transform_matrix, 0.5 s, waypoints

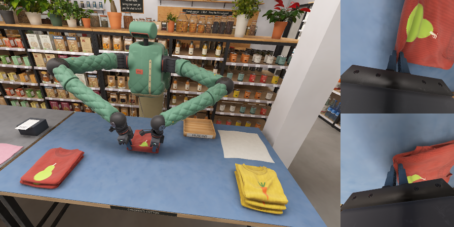R 763 44 35, -9 23 -97, -100 1 10, 8. L 763 193 35, -10 -13 -99, -100 1 10, 7. Base. Camera 1506 323 711, -87 -5 -49, -9 100 5
right matrix: -0.030 -0.995 -0.092 0.763 -0.974 0.008 0.227 0.044 -0.226 0.097 -0.969 0.035; gripper: 0.008
left matrix: 0.007 -0.995 -0.098 0.763 -0.992 0.005 -0.130 0.193 0.130 0.098 -0.987 0.035; gripper: 0.007
base: 0.000 0.000 0.000

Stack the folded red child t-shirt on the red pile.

right matrix: -0.035 -0.973 -0.228 0.769 -0.975 -0.017 0.222 -0.001 -0.220 0.230 -0.948 0.169; gripper: 0.007
left matrix: 0.041 -0.974 -0.225 0.766 -0.991 -0.011 -0.133 0.149 0.127 0.228 -0.965 0.170; gripper: 0.004
